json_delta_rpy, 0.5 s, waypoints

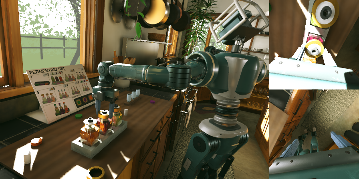R 364 -202 254, 0 0 -100, 0 -100 0, 110. L 113 675 137, -1 0 -100, -76 -65 1, 58. Base. Camera -576 888 476, 85 -44 -28, -43 -90 11

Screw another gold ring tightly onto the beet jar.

{"right": {"position": {"x": 0.4, "y": 0.2, "z": 0.1}}, "left": {"position": {"x": -0.1, "y": 0.2, "z": -0.1}, "rotation": {"roll": -0.2, "pitch": 0.0, "yaw": -1.5}, "grip": 0.45}, "base": {"forward": 0.1, "left": -0.2, "turn_left": 0.0}}
